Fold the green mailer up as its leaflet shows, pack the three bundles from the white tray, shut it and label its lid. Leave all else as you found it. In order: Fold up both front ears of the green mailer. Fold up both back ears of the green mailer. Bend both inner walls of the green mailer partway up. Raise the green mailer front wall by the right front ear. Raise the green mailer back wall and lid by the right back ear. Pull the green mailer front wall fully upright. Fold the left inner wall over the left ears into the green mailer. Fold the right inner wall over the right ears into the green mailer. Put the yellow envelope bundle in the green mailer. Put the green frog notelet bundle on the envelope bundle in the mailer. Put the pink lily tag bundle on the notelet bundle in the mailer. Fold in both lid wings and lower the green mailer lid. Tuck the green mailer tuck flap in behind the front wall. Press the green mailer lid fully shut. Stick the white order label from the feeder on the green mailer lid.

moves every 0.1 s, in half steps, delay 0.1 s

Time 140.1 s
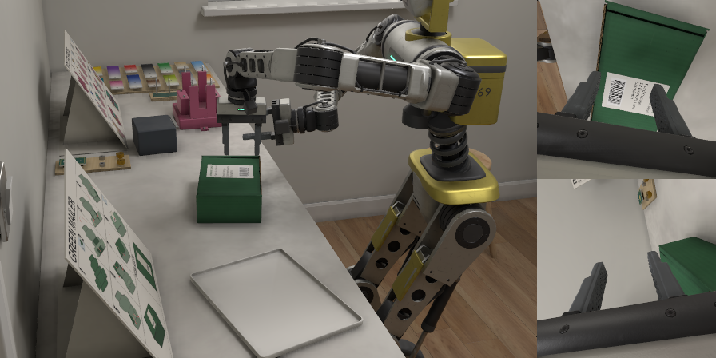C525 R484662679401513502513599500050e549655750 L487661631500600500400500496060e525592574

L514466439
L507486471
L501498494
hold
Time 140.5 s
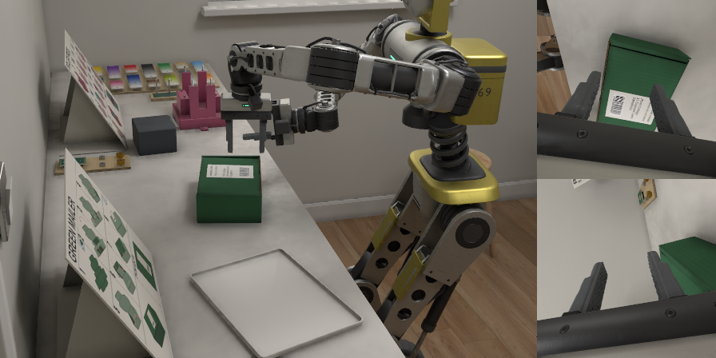C525 R484662679401513502513599500050e549655750 L490655620500600500400500496060e531589562

hold
hold
hold
hold
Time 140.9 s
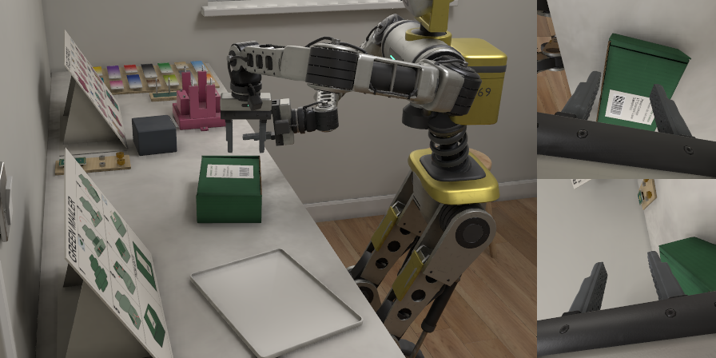C525 R484662679401513502513599500050e549655750 L490655620500600500400500496060e531589562

hold
hold
hold
hold
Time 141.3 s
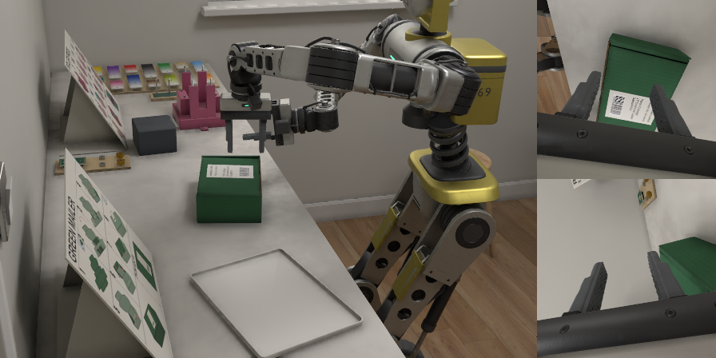C525 R484662679401513502513599500050e549655750 L489655620500600500400500496060e530589562

done
